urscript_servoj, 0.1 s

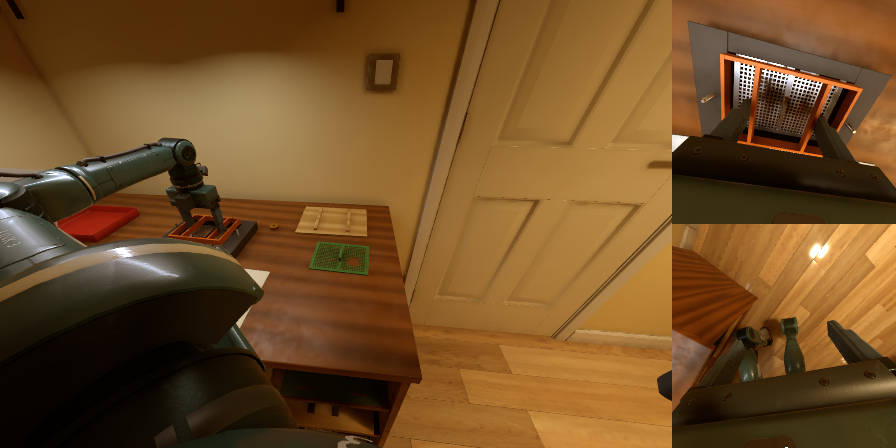R joints 111 45 -89 114 -70 98 -109, 384 -162 167, 0 0 -100, 0 -100 0, 110. L joints 80 112 -82 81 93 -89 5, 202 696 51, 0 1 -100, 59 -81 0, 81. Torso joints 247. Base. Head 45 34. Camera 92 63 414, 59 58 -56, 71 -71 0
servoj([1.9371, 0.7900, -1.5547, 1.9916, -1.2202, 1.7134, -1.9110]) # right
rq_move(0) # right
servoj([1.4001, 1.9536, -1.4330, 1.4118, 1.6317, -1.5589, 0.0957]) # left
rq_move(68) # left
set_torso([0.247])
set_base([0.000, 0.000, 0.0000])
set_head([0.7844, 0.5951])

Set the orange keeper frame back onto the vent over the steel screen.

servoj([1.3979, 1.9526, -1.4515, 1.4153, 1.6355, -1.5390, 0.0988]) # left
rq_move(91) # left
